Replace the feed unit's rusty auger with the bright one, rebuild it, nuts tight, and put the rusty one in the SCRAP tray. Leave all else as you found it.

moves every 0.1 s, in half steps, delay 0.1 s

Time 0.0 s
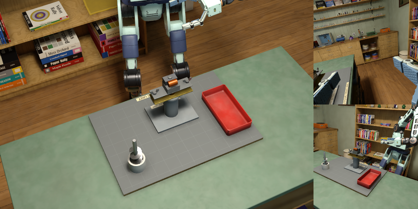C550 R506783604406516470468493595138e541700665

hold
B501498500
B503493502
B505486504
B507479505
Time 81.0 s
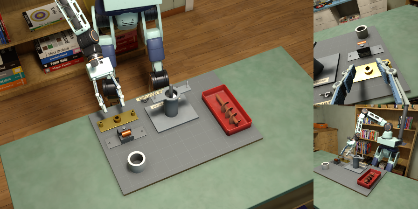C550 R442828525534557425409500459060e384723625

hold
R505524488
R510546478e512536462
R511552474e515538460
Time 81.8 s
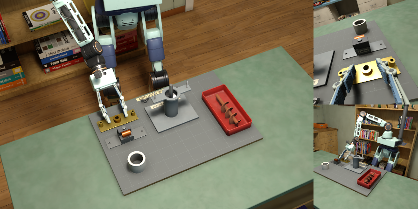C550 R444839520533558425409500459060e386732617

R500498500500500500460
R500500500500500500460
R500500500500500500460
R500500500500500500460
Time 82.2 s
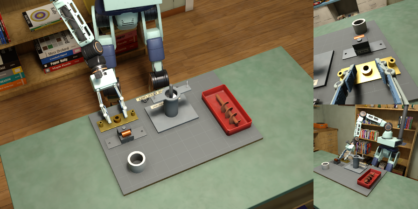C550 R444839520533558425409500459037e386732617

R500498500500500500463
hold
hold
hold
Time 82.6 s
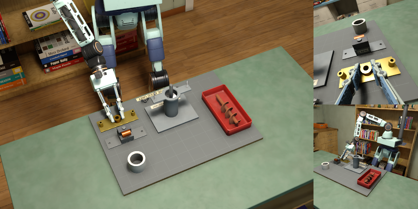C550 R444839520533558425409500459029e387732617

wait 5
R500496500
hold
hold
R500464500
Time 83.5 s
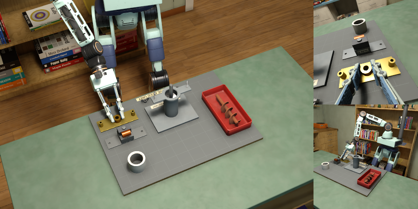C550 R444839520533558425409500459029e387732617

R500428500
R499404501e514424533
R500394500e515422540
R500394500499498499500e516424545
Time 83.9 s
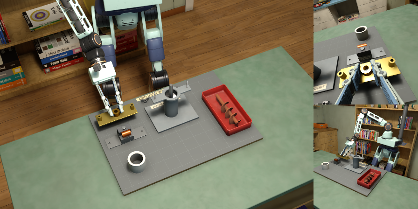C550 R444824520533558426409500460029e389717624

R500392500e516432548
R503394500
R510396502
R537412505
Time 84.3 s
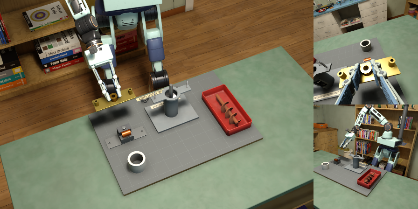C550 R445801520534558426409500459029e394702634

R566432508
R590464511
R598488514e569466478
R603498516e568476474
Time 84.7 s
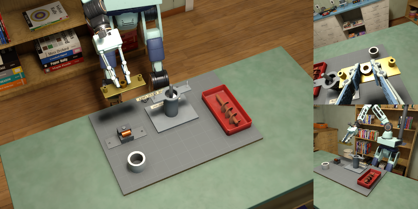C550 R460789522534558425409500459029e408691633

R601498514500498500500e575476476
R603498516e582478478
R603496516e582480480
R600500515e580486482
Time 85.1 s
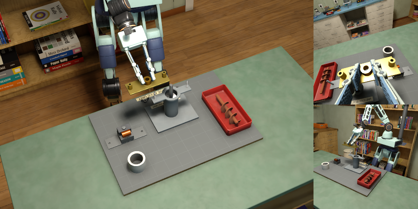C550 R485789525534558426409500458029e426687628

R591506515e572494481
R558518510500500500500e542508478
R524528506e513516475
R504520502e495514483
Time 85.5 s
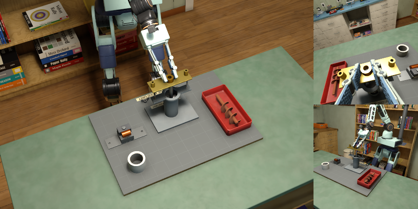C550 R499792527534558426409500459029e436687623

Re495506494
hold
hold
hold
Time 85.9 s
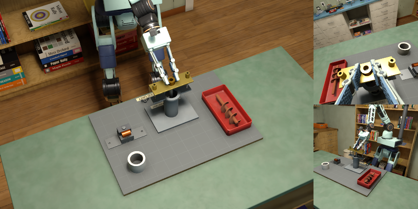C550 R499794527534558426409500458029e436688622

R499502501
R498506504
R497510503
R499510501
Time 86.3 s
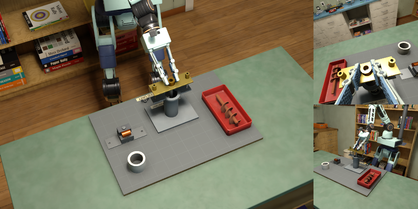C550 R498796528534558426409500458029e435689621

R500510500
R501510501
R499508501
R499508501
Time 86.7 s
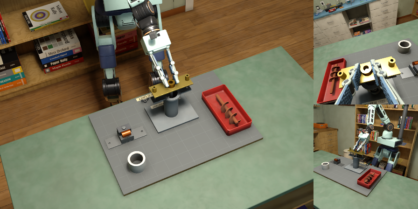C550 R499798528534558426409500458029e434691619

R499508501
R501510501
R501510501
R500510500
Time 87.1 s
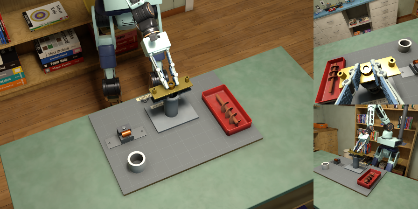C550 R499801528534558426409500458029e434693617

R499508501
R499508501
R500510503
R500510500
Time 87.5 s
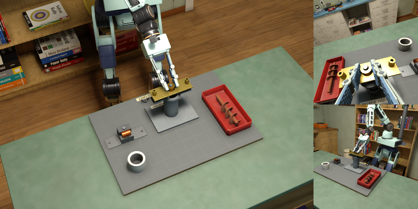C550 R498804528534558426409500458029e433694615

R500508500
R500508500
R500508503
R500510503
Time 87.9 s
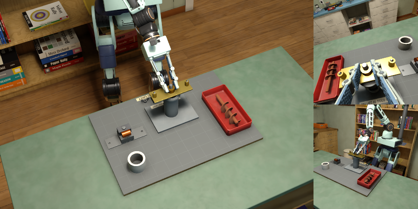C550 R498806527534558426409500458029e433696614

R500510503
R500510500500500500531
hold
hold
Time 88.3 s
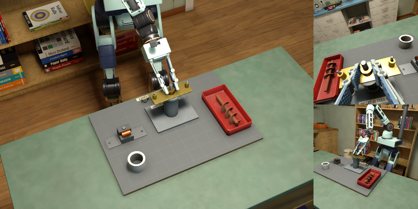C550 R499808527534557426409500458038e433698612

hold
hold
hold
hold
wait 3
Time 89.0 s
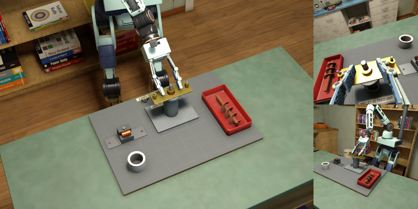C550 R498808528534558426409500458060e433698612

R500502500
hold
R500502500
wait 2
R492466518
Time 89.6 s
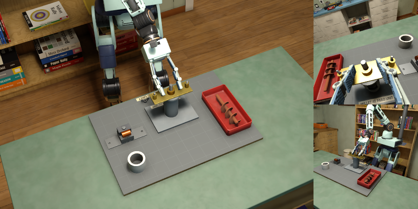C550 R498808528534558426409500458060e433698612

R481434533500500500520
R460430525
R442450504
R421480477
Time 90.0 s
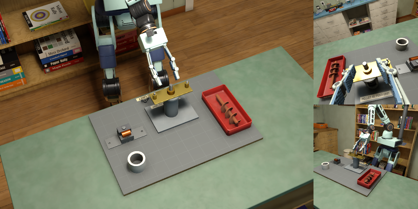C550 R492796532534558426409500459060e429688625

R410500460
R408512451499502499500
R408516451
R410526454e433546491
